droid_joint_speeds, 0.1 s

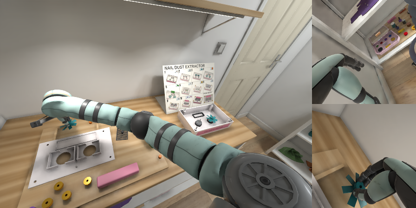R joints 80 13 -47 58 56 -88 76, 666 23 871, 0 1 -100, 100 5 0, 13, tips 13 25 104, 19 51 105, 3 51 105. L joints -37 25 -17 81 39 9 -22, 70 332 469, 0 0 -100, -100 0 0, 81, tips 13 10 103, 18 -89 104, 3 -89 105. Torso joints 195. Base. Head -37 31. Camera 162 -53 1325, 58 -52 -63, -59 -80 11

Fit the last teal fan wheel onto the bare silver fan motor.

[0.40, 0.05, 0.09, 0.05, 0.43, -0.67, 0.50, 1.00, 0.000, 0.000, 0.000, 0.000, 0.000, 0.000, 0.000, 0.000, 0.000, 0.00, 0.00, 0.00, -0.01, 0.00, 0.00, 0.00, 0.00, 0.000, 0.000, 0.000, 0.000, 0.000, 0.000, 0.000, 0.000, 0.000, 0.002, 0.000, 0.000, 0.00, 0.00, 0.00]
